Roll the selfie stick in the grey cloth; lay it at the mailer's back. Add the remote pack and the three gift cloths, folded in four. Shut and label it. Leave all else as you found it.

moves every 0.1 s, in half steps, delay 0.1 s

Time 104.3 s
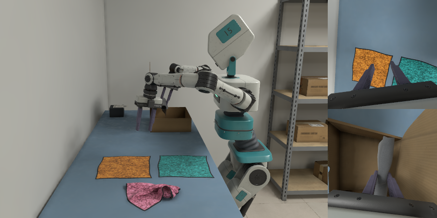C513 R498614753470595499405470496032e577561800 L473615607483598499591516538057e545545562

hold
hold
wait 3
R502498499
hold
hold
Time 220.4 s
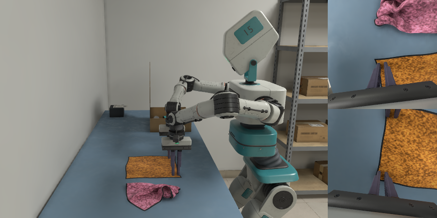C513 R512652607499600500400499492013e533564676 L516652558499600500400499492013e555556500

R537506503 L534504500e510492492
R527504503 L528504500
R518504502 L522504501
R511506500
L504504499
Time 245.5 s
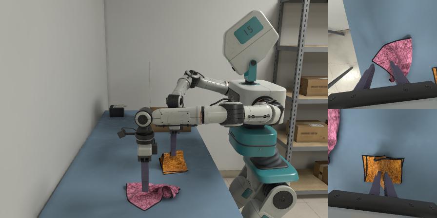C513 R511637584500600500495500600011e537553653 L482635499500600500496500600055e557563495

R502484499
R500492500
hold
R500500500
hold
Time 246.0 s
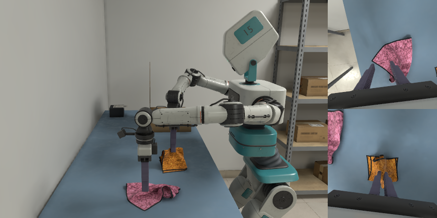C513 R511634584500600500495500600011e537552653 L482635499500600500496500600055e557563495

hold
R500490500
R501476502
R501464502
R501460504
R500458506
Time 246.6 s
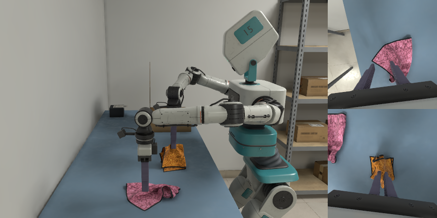C513 R511627584500600500495500600011e538549654 L482635499500600500496500600055e557563495

R502460510
R503462525
R503464542
R504470558
R505478566
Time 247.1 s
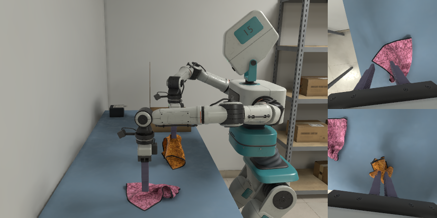C513 R512616593499600499495501600011e539543664 L482635499500600500496500600055e557563495

R507488570e507482566
R506496574e510484569
R507500583
R505500590
R506502596
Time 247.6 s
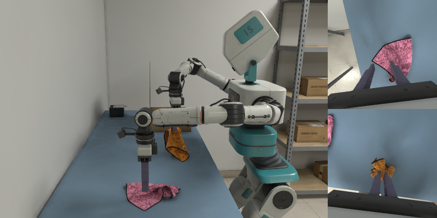C513 R514615615499600499495501600011e542539685 L482635499500600500496500600055e557563495

R506500598
R507500600
R505500600502502499500
R504500599
R505500594e543510570
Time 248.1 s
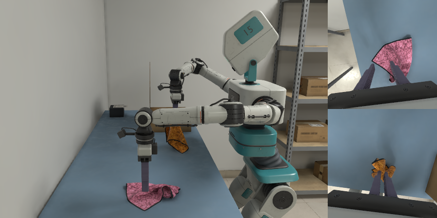C513 R515615643499600499496501600011e551542710 L482635499500600500496500600055e557563495

R505500594e545512564
R505500594e546516562
R504500592
R506502592
R504502592
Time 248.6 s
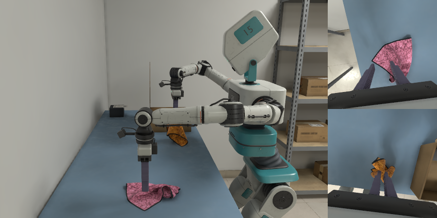C513 R517615669499600499496501600011e565548727 L482635499500600500496500600055e557563495

R504500592
R504502592
R505502588
R503502571
R502502551
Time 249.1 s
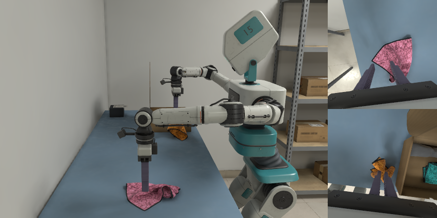C513 R518616693499600499496501600011e578557738 L482635499500600500496500600055e557563495

R501500527
Re502496499
hold
hold
hold
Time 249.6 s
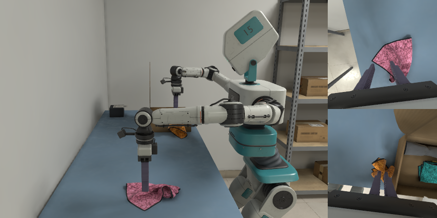C513 R518616696500600500496500600011e580557739 L482635499500600500496500600055e557563495

hold
hold
hold
hold
hold
R502490489
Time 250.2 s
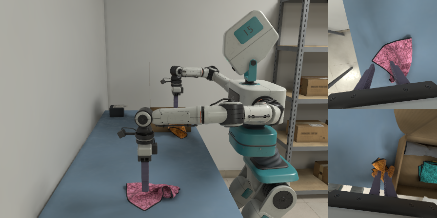C513 R518616696500600500496500600011e580557739 L482635499500600500496500600055e557563495

R503478473
R508466457
R512460445
R515460437499500498500
R516462434e480462475
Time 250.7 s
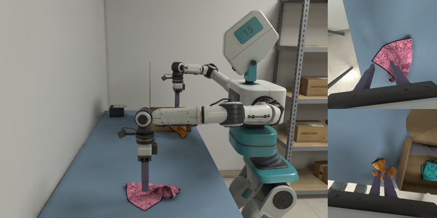C513 R521607684500600500496500600011e575551735 L482635499500600500496500600055e557563495

R518464434
R521466430
R524470427
R525470425
R528470419e478458457
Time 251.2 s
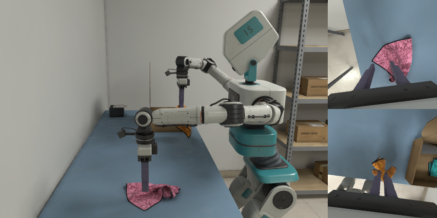C513 R527597664500600500496500600011e568541726 L482635499500600500496500600055e557563495

R530472419e481456454
R532476418
R532480420
R530486421
R527490422
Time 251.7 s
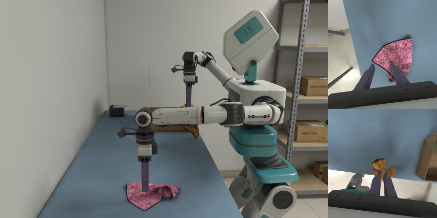C513 R535591642500600500496500600011e562530711 L482635499500600500496500600055e557563495

R528492419
R529494417e487468435
R529496417
R528498419
R524498427
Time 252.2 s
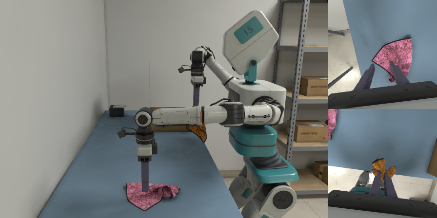C513 R543590619500600500496500600011e558522692 L482635499500600500496500600055e557563495

R520500437
R510506452
R498514467
R483528476
R474540482
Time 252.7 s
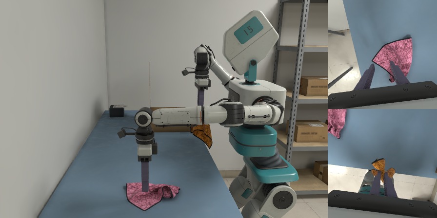C513 R544593606500600500496500600011e554521681 L482635499500600500496500600055e557563495

R469538490
R468530495
R480518499
R494506500
hold
